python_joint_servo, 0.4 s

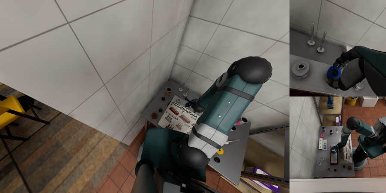R joints 19 43 136 -35 29, 471 -106 143, 14 26 -96, 75 -66 -7, 33, tips 15 22 124, 24 70 125, 6 70 125. Torso joints 755. Base. Camera 6 189 931, 49 12 -86, 24 -97 0
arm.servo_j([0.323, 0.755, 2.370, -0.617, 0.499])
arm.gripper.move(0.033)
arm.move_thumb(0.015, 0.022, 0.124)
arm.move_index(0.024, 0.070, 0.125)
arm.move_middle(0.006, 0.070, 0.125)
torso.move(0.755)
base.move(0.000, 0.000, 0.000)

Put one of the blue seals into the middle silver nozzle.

arm.servo_j([0.323, 0.792, 2.356, -0.642, 0.499])
arm.gripper.move(0.018)
arm.move_thumb(0.016, 0.035, 0.121)
arm.move_index(0.023, 0.063, 0.124)
arm.move_middle(0.006, 0.065, 0.123)
